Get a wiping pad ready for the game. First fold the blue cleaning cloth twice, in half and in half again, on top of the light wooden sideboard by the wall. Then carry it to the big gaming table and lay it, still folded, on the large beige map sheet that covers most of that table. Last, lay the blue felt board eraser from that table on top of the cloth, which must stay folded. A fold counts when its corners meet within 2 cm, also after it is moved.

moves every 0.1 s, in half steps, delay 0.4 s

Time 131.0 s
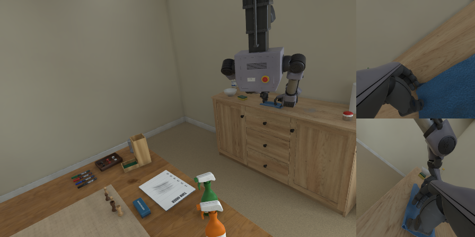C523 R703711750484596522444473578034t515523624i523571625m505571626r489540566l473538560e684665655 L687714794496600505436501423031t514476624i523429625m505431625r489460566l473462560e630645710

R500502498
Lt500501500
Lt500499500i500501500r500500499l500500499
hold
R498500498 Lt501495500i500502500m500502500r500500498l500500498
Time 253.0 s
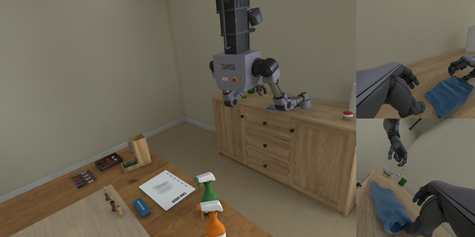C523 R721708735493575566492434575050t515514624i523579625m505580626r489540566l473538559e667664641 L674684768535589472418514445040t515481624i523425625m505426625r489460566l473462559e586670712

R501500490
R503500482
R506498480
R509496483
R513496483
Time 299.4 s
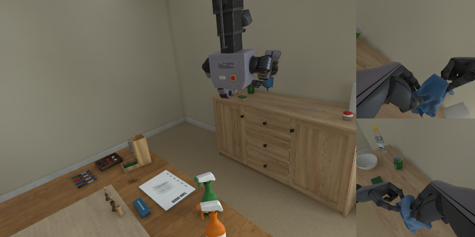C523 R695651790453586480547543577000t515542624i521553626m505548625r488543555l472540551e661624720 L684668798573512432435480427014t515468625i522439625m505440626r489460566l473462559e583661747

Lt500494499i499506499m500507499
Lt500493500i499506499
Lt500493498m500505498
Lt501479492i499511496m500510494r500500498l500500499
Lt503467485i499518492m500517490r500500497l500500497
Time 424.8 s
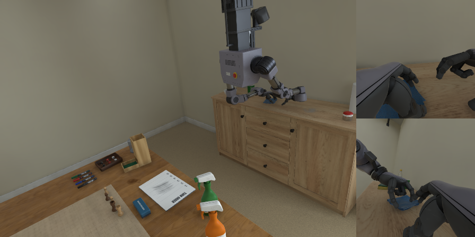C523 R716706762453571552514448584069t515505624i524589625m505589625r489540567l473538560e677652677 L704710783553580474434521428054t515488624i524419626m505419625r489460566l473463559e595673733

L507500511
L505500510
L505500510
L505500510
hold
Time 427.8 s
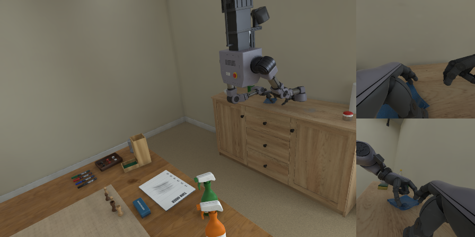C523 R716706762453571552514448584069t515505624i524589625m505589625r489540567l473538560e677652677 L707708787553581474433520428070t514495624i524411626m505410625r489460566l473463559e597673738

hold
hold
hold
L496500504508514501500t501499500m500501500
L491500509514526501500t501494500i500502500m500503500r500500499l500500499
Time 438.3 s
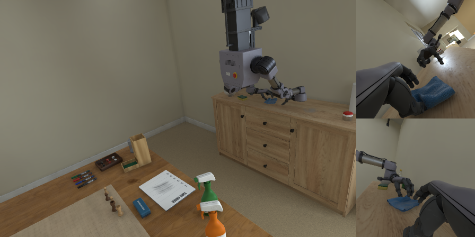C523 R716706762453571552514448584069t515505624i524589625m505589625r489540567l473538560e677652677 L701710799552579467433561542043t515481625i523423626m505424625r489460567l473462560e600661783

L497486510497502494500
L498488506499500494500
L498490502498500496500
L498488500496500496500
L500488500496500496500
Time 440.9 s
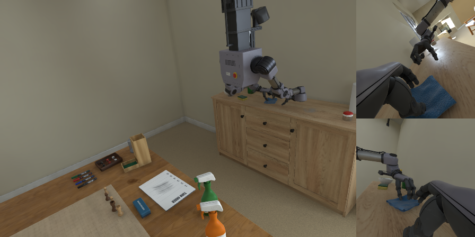C523 R716706762453571552514448584069t515505624i524589625m505589625r489540567l473538560e677652677 L702711796535591478423541549045t515483625i523423626m505424625r489460567l473462560e601664776

L475502510500496500500t499503500
L473502512500494500500
L469502513500492500500t500504500
L467502511500490500500
L465502511500488500500t500504500
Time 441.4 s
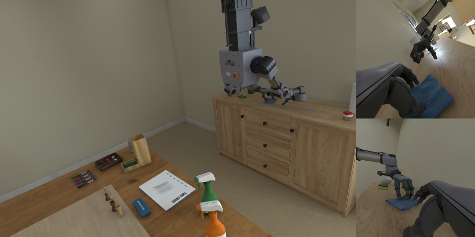C523 R716706762453571552514448584069t515505624i524589625m505589625r489540567l473538560e677652677 L699711797535591479422541548042t515481624i523423626m505424625r489460567l473462560e599664777

L465502509500488500500t500504500
L465502507500488500500
L470502504500488500500t500504500
L480502502498490500500t500504500
hold
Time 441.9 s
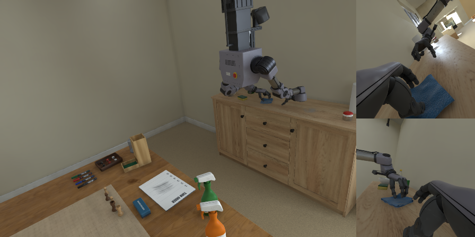C523 R716706762453571552514448584069t515505624i524589625m505589625r489540567l473538560e677652677 L692711800537591482419541542043t515481624i523423626m505424625r489460567l473462560e588664779

hold
Lt500504501
L496502500t500504501
L492502499500498500500
L484504501502492500500
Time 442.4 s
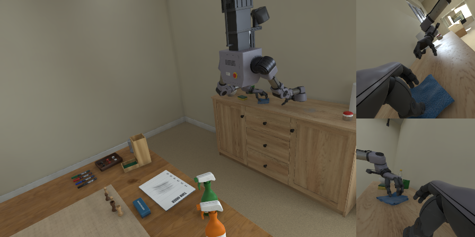C523 R716706762453571552514448584069t515505624i524589625m505589625r489540567l473538560e677652677 L686711802538591485415541534044t515482624i523423626m505424625r489460567l473462560e579663779

L474504502500486500500
L466506501500480500500
L462506501500476500500
L460504499500472500500
L458504497500472500500t501506501
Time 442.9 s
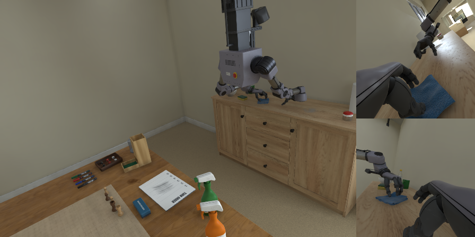C523 R716706762453571552514448584069t515505624i524589625m505589625r489540567l473538560e677652677 L684711802538591486414541532044t515483624i523423626m505424625r489460567l473462560e577663779

L458504495500470500500
L459504491500468500500t501506500
L461506487500468500500
L463506485500468498500t500506500
L465504483500466498500
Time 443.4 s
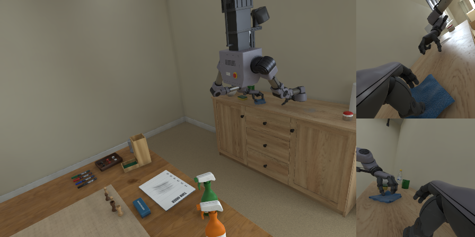C523 R716706762453571552514448584069t515505624i524589625m505589625r489540567l473538560e677652677 L675711802540592495409540513043t515482624i523423626m505424625r489460567l473462560e563662774

L467504481500466500500
L470504479500464500500
L476504478500464500500t500506500
L480504476500464500500
L484504477500464500500
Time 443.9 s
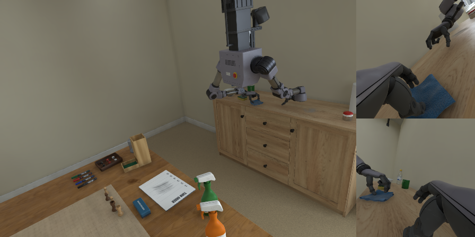C523 R716706762453571552514448584069t515505624i524589625m505589625r489540567l473538560e677652677 L665711800540591507410541486044t515482624i523423626m505424625r489460567l473462560e553663759

L486506477500464500500
L490506479500468500500t500504501
L494504479500470500500
L496504482500474498500
L497506484500478498500
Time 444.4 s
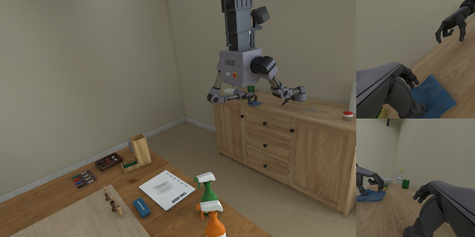C523 R716706762453571552514448584069t515505624i524589625m505589625r489540567l473538560e677652677 L659711795536591519419540458046t515484624i523423626m505424625r489460567l473462560e553666736

L499506490500488500500t501504500
hold
hold
hold
L498492498502496496500t501508500i500498500m500498500
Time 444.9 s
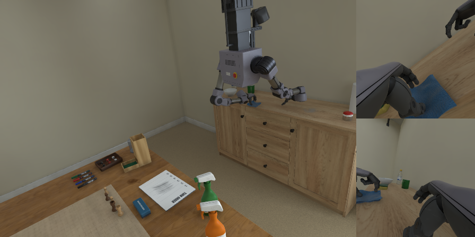C523 R716706762453571552514448584069t515505624i524589625m505589625r489540567l473538560e677652677 L657711791530591528432541439044t514483625i523423626m505424625r489460567l473462560e558666721

L494480496507492493500
L483476485511492487500t501505500i500499500
L472482472515492483500t500498500
L467498463515494483500t500496500
L467514459513496485500
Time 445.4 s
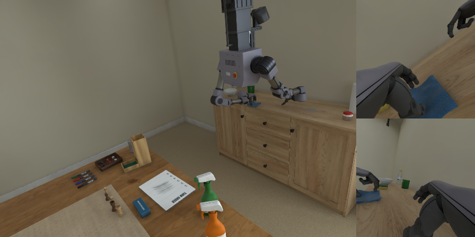C523 R716706762453571552514448584069t515505624i524589625m505589625r489540567l473538560e677652677 L657710791530591530435542437049t515487624i523422626m505423625r489460567l473462560e558665720

L476530470511498487500t500497500
L487540485511500489500
L502538500507502493500
L511530509
L517518515
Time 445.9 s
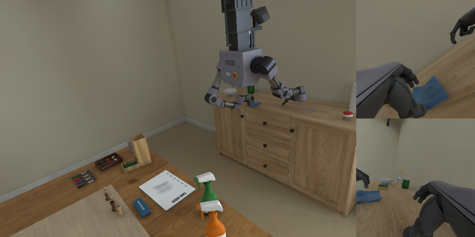C523 R716706762453571552514448584069t515505624i524589625m505589625r489540567l473538560e677652677 L650709783539581543445558440049t515486624i523422626m505422625r489460567l473462560e546660721

L520506520
L517494515
L509484509496500502500
L504480504494500505500
L504478502494500505500
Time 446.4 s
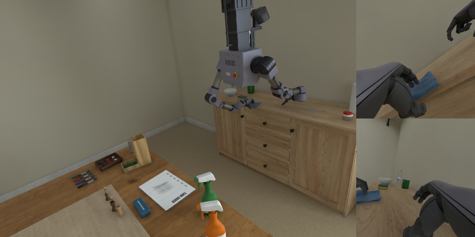C523 R716706762453571552514448584069t515505624i524589625m505589625r489540567l473538560e677652677 L652716784543578546448563443048t515485624i523422626m505422625r489460567l473462560e547661727

L506480504496500506500
L507484507496500506500
L507486509496500506500
L507488509496500504500
hold
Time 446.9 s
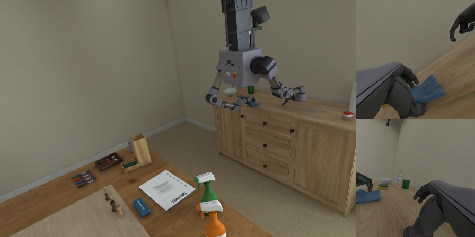C523 R716706762453571552514448584069t515505624i524589625m505589625r489540567l473538560e677652677 L654712786540581543446559440048t515485624i523422626m505422625r489460567l473462560e549662727

L502498502
hold
hold
L498502498t500499500i500502500m500501500
Lt500495500i500505500m500504500
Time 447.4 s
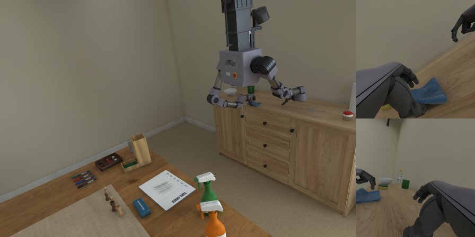C523 R716706762453571552514448584069t515505624i524589625m505589625r489540567l473538560e677652677 L655709788538584540443555438048t515485624i523422626m505422625r489460567l473462560e551663724

L496504498i500505500m500505500
L496504498t499495500i499505500
L496504496t499496500i499506500m500504500
L498504496t500496500i499506500m500504500
L498504496t500496500i499506500m500504500
L498504498t500496500i499506500m500504500
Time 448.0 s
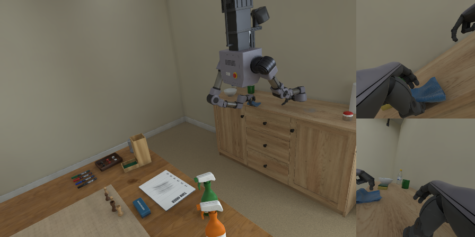C523 R716706762453571552514448584069t515505624i524589625m505589625r489540567l473538560e677652677 L655710788537584540443555438040t516481624i523426626m505426625r489460567l473462560e551663724

L496504498t500496500i499506500m500504500
L496504498t500495500i499506500m500504500
L496504496t500495500i499506500m500504500
L498504496t500495500i499506500m500504501
L498504496t500495500i499506500m500504501
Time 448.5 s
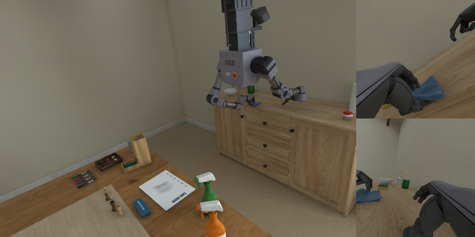C523 R716706762453571552514448584069t515505624i524589625m505589625r489540567l473538560e677652677 L654711787537584540444555438028t515476624i522434626m505431625r489460567l473462560e550662724

L498504498t500495500i499507500m500505500
L496502498t500495500i499507500m500506500
L496502498t500495500i499507499m500506500
L498502498t500495500i499506498m500506500
Lt500494500m500506500
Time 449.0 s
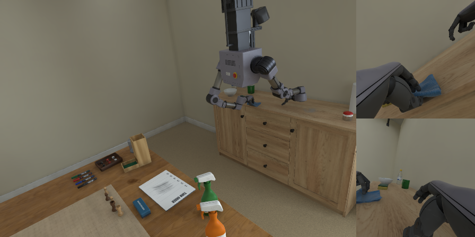C523 R716706762453571552514448584069t515505624i524589625m505589625r489540567l473538560e677652677 L653712786537584540443555438012t515468625i521444626m505438626r489460567l473462560e549662724

Lt500492499m500506499
Lt500497499m500507499
Li500502500m500507499
Lt502482494i499508497m500507496r500500498l500500499
Lt503470488i499514494m500510493r500500497l500500497
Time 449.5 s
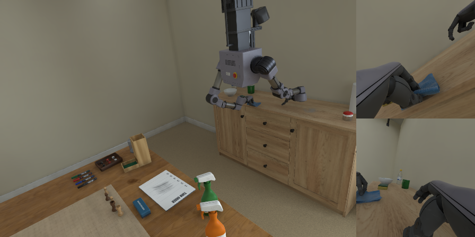C523 R716706762453571552514448584069t515505624i524589625m505589625r489540567l473538560e677652677 L653712785537584540443555438002t514465626i521449626m505446626r489460567l473462560e549662724

Lt505461482i499518492m500514490
Lm500514491r500500497
Lr500500497l500500498
Ll500500498
Lr500500497l500500498
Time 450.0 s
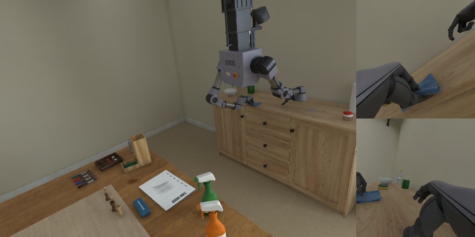C523 R716706762453571552514448584069t515505624i524589625m505589625r489540567l473538560e677652677 L653712785537584540443555438000t514465625i521450625m505450625r489460564l473462558e549662724

R509494491500502500500 L505488506498500502500l500500498
R524484472496508500500 L513468515493498507500r500499497l500500498
R540476453494512500500 L520452520491498509500r500499497l500499498
R547472444492514497500 L520450520491500509500l500499498
R549468440492516497500 L520448522491500511500r500499498l500499498
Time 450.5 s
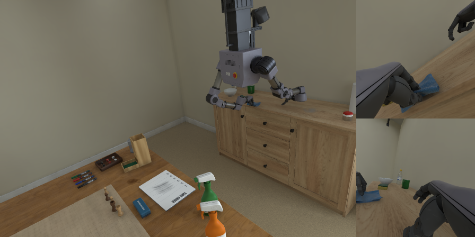C523 R716706762453571552514448584069t515505624i524589625m505589625r489540567l473538560e677652677 L653712786537584540443555438000t515464625i521448626m505450625r489460560l473462555e549662724

R545464436492518497500 L524438526489500513500
R544462425490520497500 L530426529487504515500r500498499l500499499
R532460424488524497500 L534418529485506517500
R520460427486528497500 L536412531482508519500l500499499
R512462427484530497500 L540416525485514515500
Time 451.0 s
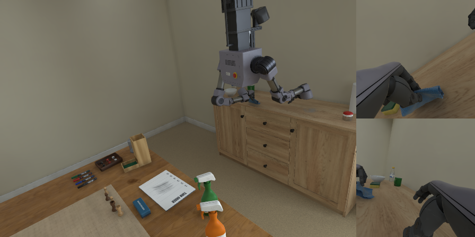C523 R727699748461575553524453585069t515505624i524589625m505589625r489540567l473538560e672659669 L657700791530590532440544434000t515464625i521448626m505450625r488458556l473461552e560664715

R510460423484530497500 L547420520487520511500
R508458422484530497500 L553430510490524505500
R510458423484530497500 L558438507490528501500
R510460425484528495500 L558444505490530499500
R510460425484528495500 L558444505490530499500
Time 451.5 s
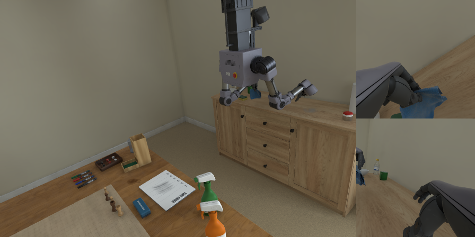C523 R735688728477583551543462582069t515505624i524589625m505589625r489540567l473538560e663667657 L667678798520596517429526435000t515464625i521449626m505450625r488457556l472460551e579672729

R510460425484530497500 L550454504492526499500
R510460425486530497500 L536466503494518500500
R508462424484530497500 L518482499496510500500
R510462425484528497500
R510460425484528497500
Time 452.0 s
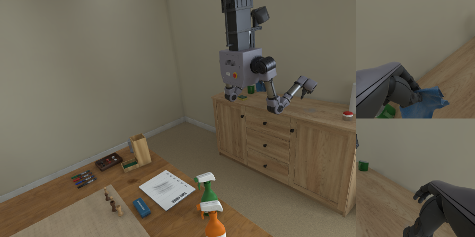C523 R738677707493590542564471572069t515505624i524589625m505589625r489540567l473538560e656671647 L682662799522598503414521454000t515464625i521449626m505451624r488457556l472460551e595672754

R510460425484530497500
R510462429484528497500
R511466435484526495500
R510474449488520497500
R505482466492514497500
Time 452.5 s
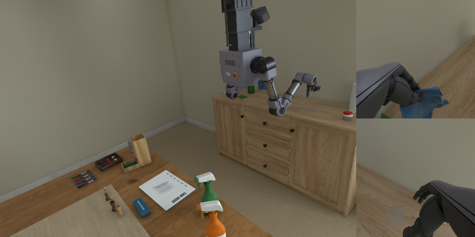C523 R741666686506595530581477555069t515505624i524589625m505589625r489540567l473538560e655671638 L686659799522598499411520459000t515464625i521448626m505451624r488457556l472460551e600670761

R501492484496506500500
R500498496
hold
hold
R500500500
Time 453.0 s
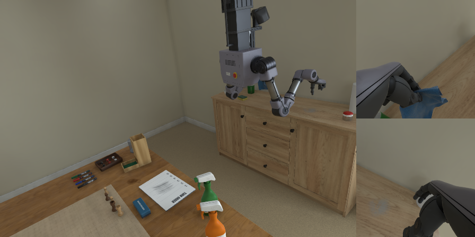C523 R744659671514597518589480541069t515505624i524589625m505589625r489540567l473538560e658670631 L686659799522598499411520459000t515464625i521448626m505451624r488457556l472460551e600670761

hold
hold
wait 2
R500498500 L500498500
R500492500e498492504 L500492500e500490500
R500480500e498480504 L502480500e500478500
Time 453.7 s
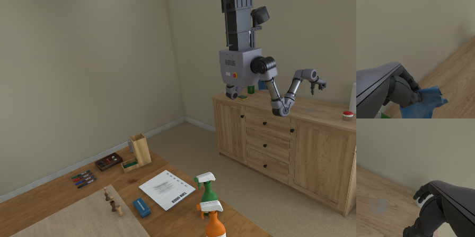C523 R744659671514597518589480541069t515505624i524589625m505589625r489540567l473538560e659670630 L686659799522598499411520459000t515464625i521448626m505451624r488457556l472460551e600670761

R500468500e498468502 L502468502e500466500
R500458500e500460502 L500458500e502460502
R500448500e506456502 L500448500e506456504
R500448500e506456502 L500448500e506456504
R500456500e502458502 L500456500e500458502
R500458500e498458502 L500458500e500458500
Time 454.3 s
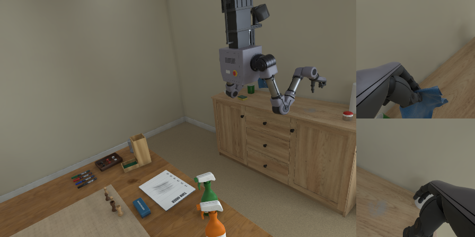C523 R744654671514597518589480541069t515505624i524589625m505589625r489540567l473538560e659666631 L686654799522598499411520459000t515464625i521448626m505451624r488457556l472460551e600666761

R500460500e498458502 L500458500e500458500
R502458500e500458502 L500456500e500458500
R500458500e500458500 L500458500e500460500
R500456500e500458500 L500458500e500458500
R500458500e500458502 L500458500e500458500
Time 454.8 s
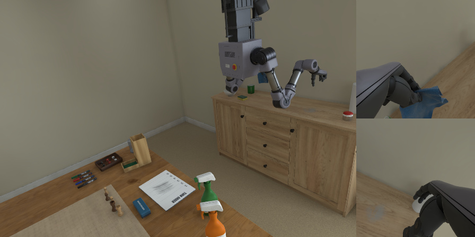C523 R744641671514597518589480541069t515505624i524589625m505589625r489540567l473538560e660654631 L686641799522598499411520459000t515464625i521448626m505451624r488457556l472460551e601654762

R500458500e498458502 L500458500e498458500
R500458500e498458500 L500458500e500458500
R500460498e498460500 L500460500e500460500
R500460498e498460500 L500460500e498460498
R500460500e498460502 L500460500e498458498
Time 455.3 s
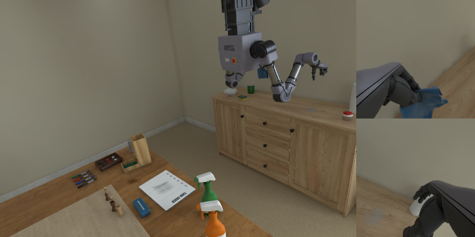C523 R744629671514597518589480541069t515505624i524589625m505589625r489540567l473538560e660643631 L686629799522598499411520459000t515464625i521448626m505451624r488457556l472460551e601643762

R500462500e496460502 L500464500e496460498
R500468500e492460499 L500468500e492460495
R500480500e490472499 L500480500e492472495
hold
hold
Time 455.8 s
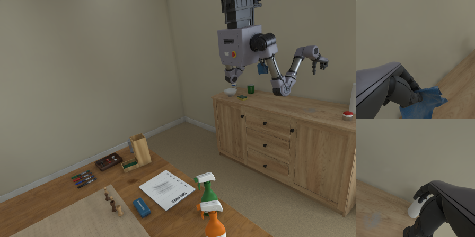C523 R744618671514597518589480541069t515505624i524589625m505589625r489540567l473538560e660632631 L686618799522598499411520459000t515464625i521448626m505451624r488457556l472460551e601632762

hold
hold
L500498500
hold
hold
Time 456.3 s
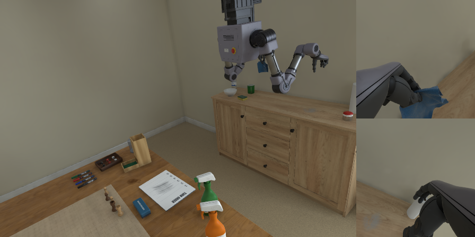C523 R744615671514597518589480541069t515505624i524589625m505589625r489540567l473538560e659626631 L686615799522598499411520459000t515464625i521448626m505451624r488457556l472460551e600626761

B499500502
B498501507
B497502514
B495504521
B493505527
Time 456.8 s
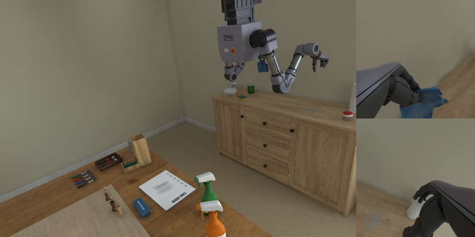C523 R744615671514597518589480541069t515505624i524589625m505589625r489540567l473538560e659626631 L686615799522598499411520459000t515464625i521448626m505451624r488457556l472460551e600626761

B491505533
B489506538
B488507544
Lt505462482i498520491 B487508550
B485508555
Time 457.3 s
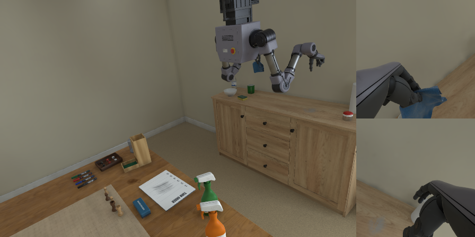C523 R741615682512597519586480547069t515505624i524589625m505589625r489540567l473538560e659626634 L674615805522598501414520453000t515464625i521448626m505451624r488457556l472460551e593626761

B484508559
B483509563
B482510568
B480511572
B479511577
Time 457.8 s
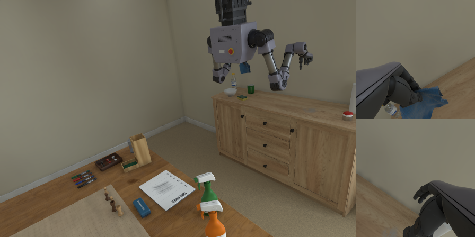C523 R731615707509597520576480562069t515505624i524589625m505589625r489540567l473538560e660626645 L643615816522598505424520438000t515463625i521448626m505451624r488457556l472460551e572626759

B478511579
B478511580
B478512582
B478512583
B477512586
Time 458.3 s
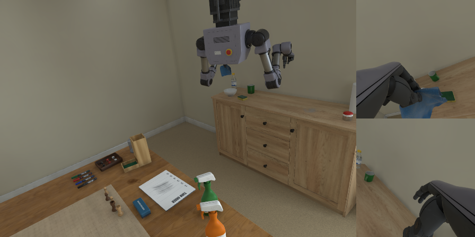C523 R709615740503598522557480580069t515505624i524589625m505589625r489540567l473538560e656626661 L595615822520598510443520420000t515463625i521448626m505451625r488457556l472460551e543626748

B476512587
B476513587
B476513587
B477512585
B477512585
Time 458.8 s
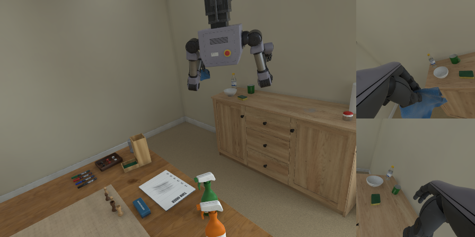C523 R673615770496598522530480593069t515505624i524589625m505589625r489540567l473538560e647626678 L540615813516598516470520407000t514463625i521448626m505451625r488457556l472460551e513626726

B477512584
B478512581
B479511578
B480510575
B480510572
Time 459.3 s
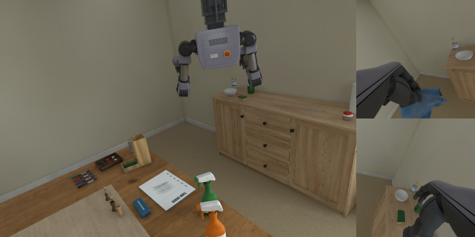C523 R629615787489598519499480598069t515505624i524589625m505589625r489540567l473538560e633626692 L489615786510598520501520402000t514463625i521448626m505450625r488457556l472460551e490626695

B482510566
B483510563
B485509557
B486508553
B487507549
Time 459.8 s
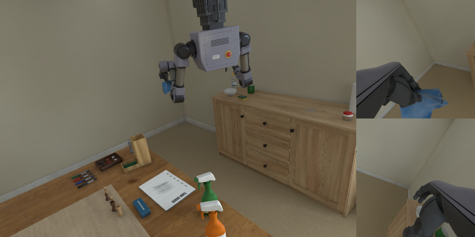C523 R587615790484598516471480594069t515505624i524589625m505589625r489540567l473538560e617626700 L453615749504598522529520406000t514463625i521448626m505450625r488457556l472460551e479626662

B488506543
B490506537
B492505531
B493504525
B495503518
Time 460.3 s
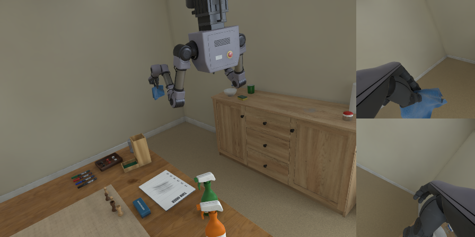C523 R557615784481598512453480586069t515505624i524589625m505589625r489540567l473538560e604626703 L434615718499598522547520414000t513463625i521448626m505450625r488457556l472460551e477626637

B497502512
B499501506
B500503505
B503508509
B505516518
